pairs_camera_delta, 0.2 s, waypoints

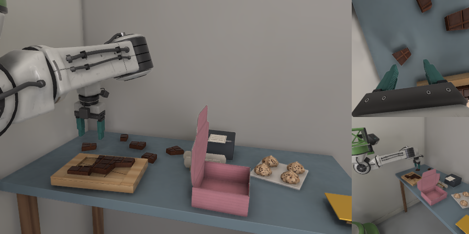R -311 62 1015, -6 92 38, 97 14 -18, 67. Camera 402, 3 -97 -26

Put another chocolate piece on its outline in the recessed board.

position x=-14 y=+2 z=+23 rotation rx=+2.4 ry=-14.1 rz=-5.9
